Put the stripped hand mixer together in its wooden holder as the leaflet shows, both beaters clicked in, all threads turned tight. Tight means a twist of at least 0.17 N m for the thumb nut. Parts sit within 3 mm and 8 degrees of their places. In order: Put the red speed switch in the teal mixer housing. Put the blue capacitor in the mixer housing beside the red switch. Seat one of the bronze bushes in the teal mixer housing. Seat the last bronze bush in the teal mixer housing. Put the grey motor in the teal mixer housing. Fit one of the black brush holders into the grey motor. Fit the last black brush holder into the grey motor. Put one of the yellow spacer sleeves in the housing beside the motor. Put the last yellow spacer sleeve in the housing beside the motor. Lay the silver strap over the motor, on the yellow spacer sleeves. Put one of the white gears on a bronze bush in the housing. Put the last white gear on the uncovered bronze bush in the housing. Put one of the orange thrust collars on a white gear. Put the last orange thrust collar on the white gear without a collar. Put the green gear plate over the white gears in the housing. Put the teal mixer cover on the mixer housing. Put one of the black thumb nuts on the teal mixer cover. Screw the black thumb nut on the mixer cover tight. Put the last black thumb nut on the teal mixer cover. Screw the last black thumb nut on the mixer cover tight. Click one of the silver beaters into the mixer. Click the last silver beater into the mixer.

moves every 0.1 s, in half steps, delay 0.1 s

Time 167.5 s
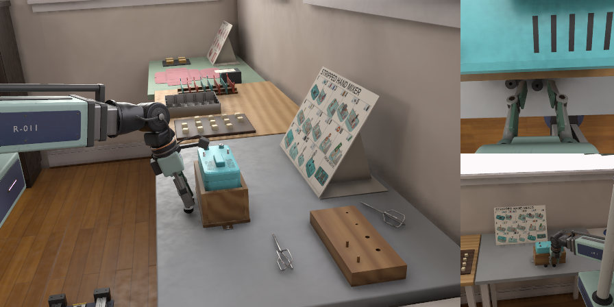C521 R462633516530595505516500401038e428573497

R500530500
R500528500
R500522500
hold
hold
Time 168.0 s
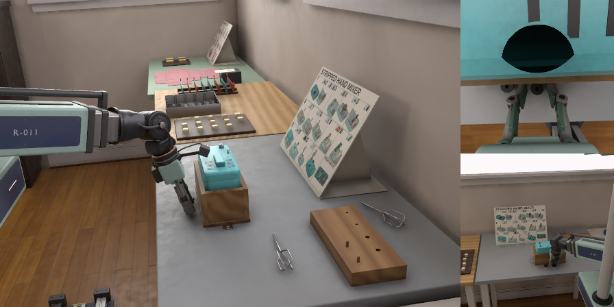C521 R462638516530595505516500401038e428577497

hold
hold
R500500500500500502477
hold
hold
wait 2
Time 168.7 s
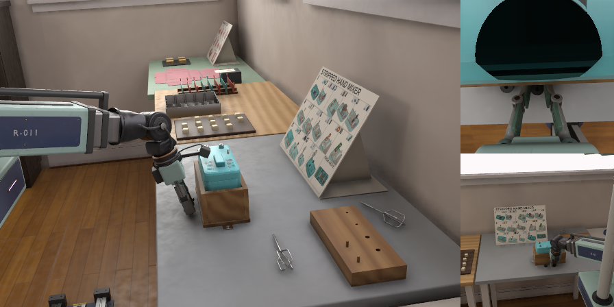C521 R462638516529596505516500401023e428578497

hold
R502492502
R502478502500500500490
R502448502
R502408500
R502376500500496500500
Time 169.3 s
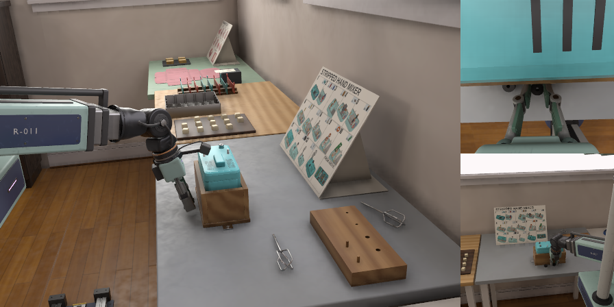C521 R463633517529596505516500401022e428572497

R502354502500488500500
R506356508500466498500
R513372515500432498500
R523396525500404500500
R534420535500388500500
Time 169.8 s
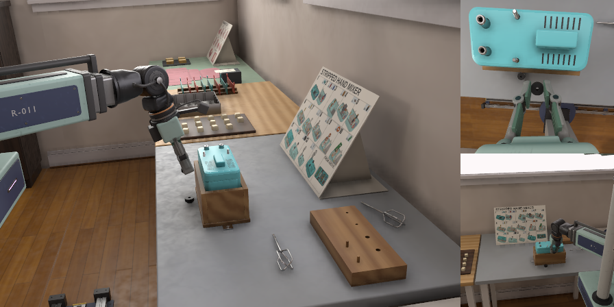C521 R463609518528596509531500405022e429554496

R544442544502388500500
R548464548502396500500
R546488546502416500500
R534512535500438500500
R521522521500462498500
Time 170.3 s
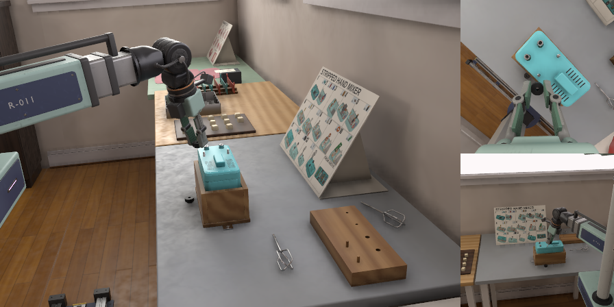C521 R472597526513596526589501454022e446545497

R510522510
hold
R502506502500498500500
R500502500
hold
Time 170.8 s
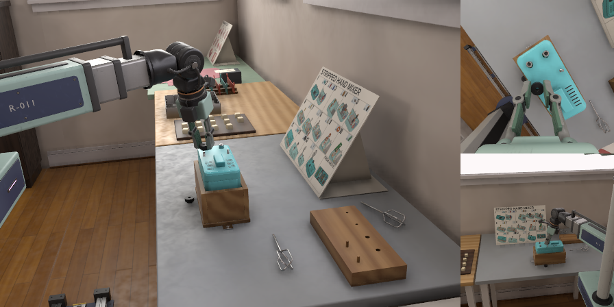C521 R474600528510596528594500465022e448548498

hold
hold
R498504498
R498506498
R498510498
R500514500
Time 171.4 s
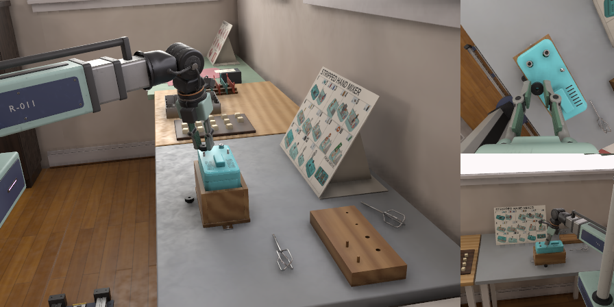C521 R474601528510596528594500465022e448548498

R500516500
R500516500
R500512498
hold
R500502500
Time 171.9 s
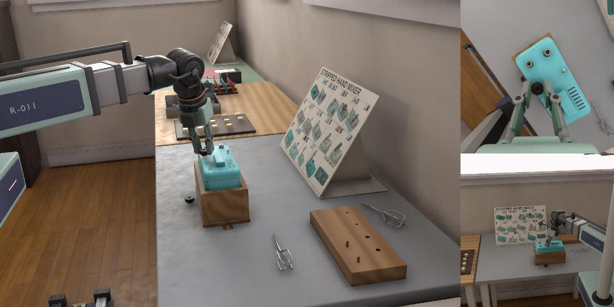C521 R474604528510596528594500465022e448550498

hold
hold
R500502500500500500512
hold
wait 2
R500500500498500500500
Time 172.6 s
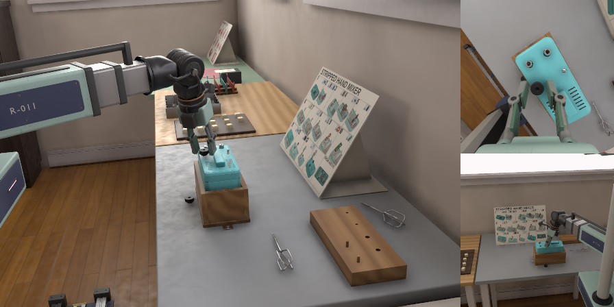C521 R474604528510596528594500465034e448551498

R500500500492500502500
R500500500482500507500
R500500500470500511500
R500502502461500514500
R500502502461500514500
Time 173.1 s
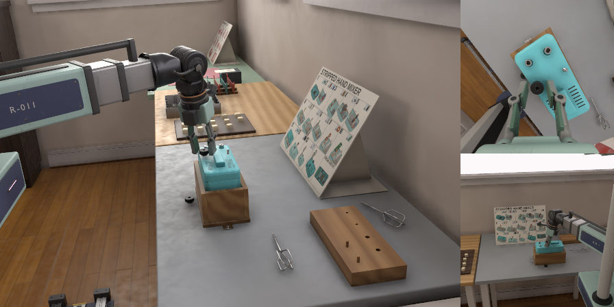C521 R474604528505599515594500465034e451549504

R500500502468492511500
R500500500480464507500
R500500500490430502500
R500502500496396500500
R500502500498376500500
